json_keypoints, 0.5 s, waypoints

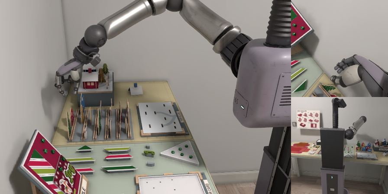R 610 -205 228, 0 0 -100, 100 3 0, 16, tips 13 25 105, 20 53 106, 5 53 106, -9 34 55. Base. Camera 460 661 614, -10 -90 -43, -99 11 1
{"arm": {"points": [610.2, -205.4, 347.9, 592.1, -205.9, 227.9, 627.7, -204.7, 227.8], "thumb": [12.7, 24.7, 104.7], "index": [19.9, 52.9, 105.8], "middle": [5.1, 53.0, 105.5], "ring": [-8.5, 33.8, 55.1]}, "base": [0.0, 0.0, 0.000]}

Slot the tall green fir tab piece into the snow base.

{"arm": {"points": [644.4, -300.7, 251.0, 627.2, -301.9, 131.0, 661.4, -300.3, 131.0], "thumb": [12.7, 25.9, 104.7], "index": [19.9, 52.5, 105.6], "middle": [5.2, 52.6, 105.6], "ring": [-8.5, 33.8, 55.0]}, "base": [-0.1, 0.0, 0.000]}
